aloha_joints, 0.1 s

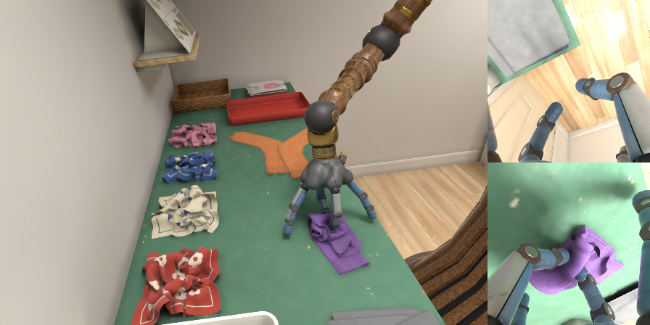R joints 44 34 -98 88 46 -70 -46, 553 8 30, -2 31 -95, -7 95 31, 9, tips 0 -12 176, 118 0 176, 0 16 177, -116 0 177. L joints 102 58 -94 111 59 -97 27, 462 598 269, 0 0 -100, -95 -32 0, 35, tips 0 28 179, 146 0 157, 0 -27 178, -143 0 160. Torso joints 560. Base. Camera 769 649 644, -1 -85 -52, -99 7 -10
[1.773, 1.015, -1.639, 1.936, 1.023, -1.701, 0.476, 0.18, 0.000, 0.028, 0.179, 0.146, 0.000, 0.157, 0.000, -0.027, 0.178, -0.143, 0.000, 0.160, 0.774, 0.590, -1.716, 1.527, 0.808, -1.226, -0.802, 0.05, 0.000, -0.012, 0.176, 0.118, 0.000, 0.176, 0.000, 0.016, 0.177, -0.116, 0.000, 0.177, 0.560, 0.000, 0.000, 0.000]

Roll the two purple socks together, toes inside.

[1.772, 1.015, -1.638, 1.936, 1.023, -1.701, 0.476, 0.18, 0.000, 0.028, 0.178, 0.146, 0.000, 0.158, 0.000, -0.027, 0.178, -0.146, 0.000, 0.157, 0.772, 0.589, -1.716, 1.525, 0.809, -1.223, -0.803, 0.00, 0.000, 0.009, 0.162, 0.115, 0.000, 0.177, 0.000, -0.017, 0.153, -0.116, 0.000, 0.177, 0.559, 0.000, 0.000, 0.000]
